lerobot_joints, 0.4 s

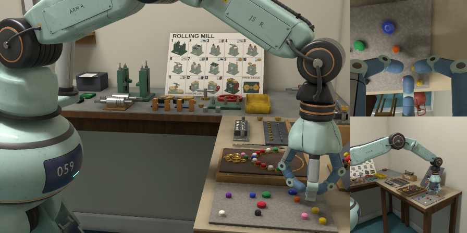R joints 3 54 58 1 59 20, 631 -33 28, -1 0 -100, 92 -39 -1, 19, tips 0 -17 133, 15 9 133, -15 9 133. Torso joints 253. Camera 682 -789 367, -38 89 -25, 92 39 -1
{"j1.pos": 2.9, "j2.pos": 54.1, "j3.pos": 58.5, "j4.pos": 0.7, "j5.pos": 59.2, "j6.pos": 19.6, "grip.pos": 13, "thumb_x.pos": 0.0, "thumb_y.pos": -17.1, "thumb_z.pos": 132.6, "index_x.pos": 15.2, "index_y.pos": 9.0, "index_z.pos": 132.7, "middle_x.pos": -15.1, "middle_y.pos": 8.7, "middle_z.pos": 133.0, "t1.pos": 253.3}

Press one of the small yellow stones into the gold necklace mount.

{"j1.pos": 4.0, "j2.pos": 57.9, "j3.pos": 53.1, "j4.pos": 0.7, "j5.pos": 60.3, "j6.pos": 19.7, "grip.pos": 13, "thumb_x.pos": 0.0, "thumb_y.pos": -17.0, "thumb_z.pos": 132.6, "index_x.pos": 15.2, "index_y.pos": 9.3, "index_z.pos": 132.8, "middle_x.pos": -15.2, "middle_y.pos": 8.8, "middle_z.pos": 132.9, "t1.pos": 253.3}
